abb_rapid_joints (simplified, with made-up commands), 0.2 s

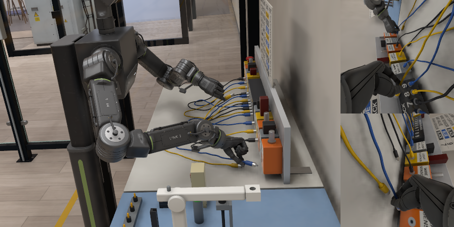R joints 19 58 -39 108 36 -36 -24, 537 -276 29, 52 -29 -80, 53 85 3, 0, tips 13 33 104, 15 39 104, 6 37 56, -8 34 50, -18 34 45. L joints 29 33 -52 133 4 -75 -14, 476 70 136, 69 30 -66, -43 90 -3, 0, tips 11 -33 105, 13 -48 106, 6 -37 54, -8 -36 49, -18 -34 44. Torso joints 778. Base. Camera 490 -1490 721, -14 92 -38, 99 11 -10
T_ROB_R: MoveAbsJ [19.3,57.7,-39.1,107.7,36.1,-36.1,-24.1], v10, fine, tool0;
T_ROB_R: g_MoveTo 0.0;
T_ROB_R: Set_thumb [12.7,32.8,104.2];
T_ROB_R: Set_index [14.6,39.1,104.3];
T_ROB_R: Set_middle [5.7,37.0,55.6];
T_ROB_R: Set_ring [-8.0,34.4,49.7];
T_ROB_R: Set_little [-17.8,33.8,45.1];
T_ROB_L: MoveAbsJ [28.6,33.2,-51.9,132.8,4.1,-75.0,-13.8], v10, fine, tool0;
T_ROB_L: g_MoveTo 0.0;
T_ROB_L: Set_thumb [11.5,-32.5,104.5];
T_ROB_L: Set_index [13.3,-47.7,105.9];
T_ROB_L: Set_middle [5.7,-37.0,54.2];
T_ROB_L: Set_ring [-8.5,-35.8,49.0];
T_ROB_L: Set_little [-18.4,-34.1,44.1];
Set_torso [777.8];
Set_base [0.0,0.0,0.0];

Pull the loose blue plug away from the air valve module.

T_ROB_R: MoveAbsJ [15.1,66.4,-38.8,112.6,39.6,-29.2,-26.2], v200, fine, tool0;
T_ROB_R: g_MoveTo 0.4;
T_ROB_R: Set_thumb [13.2,40.0,102.3];
T_ROB_R: Set_index [16.1,32.1,101.3];
T_ROB_R: Set_middle [5.7,37.0,55.5];
T_ROB_R: Set_ring [-8.1,34.6,49.4];
T_ROB_R: Set_little [-17.6,33.8,44.9];
T_ROB_L: Set_thumb [12.8,-41.0,101.7];
T_ROB_L: Set_index [14.3,-39.3,103.0];
T_ROB_L: Set_middle [5.7,-37.5,53.8];
T_ROB_L: Set_ring [-8.5,-35.8,49.1];
T_ROB_L: Set_little [-17.7,-34.9,43.4];
Set_base [0.1,0.2,0.0];
